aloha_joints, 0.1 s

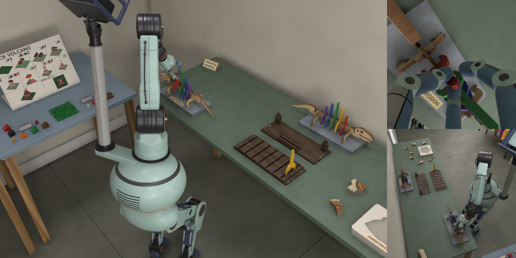R joints -30 13 113 -50 39 154, 461 151 114, 42 -23 -88, 0 -97 25, 9, tips 0 -7 146, 17 10 147, -8 9 145. Torso joints 198. Base. Camera -1156 -811 1282, 68 37 -64, 44 -90 -5
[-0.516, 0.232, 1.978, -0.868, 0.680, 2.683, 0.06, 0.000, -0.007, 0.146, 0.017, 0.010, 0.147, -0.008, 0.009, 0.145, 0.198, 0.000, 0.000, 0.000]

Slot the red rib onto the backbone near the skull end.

[-0.514, 0.247, 1.985, -0.889, 0.666, 2.708, 0.00, 0.000, 0.000, 0.142, 0.016, 0.010, 0.147, -0.004, 0.002, 0.141, 0.198, 0.000, 0.000, 0.000]
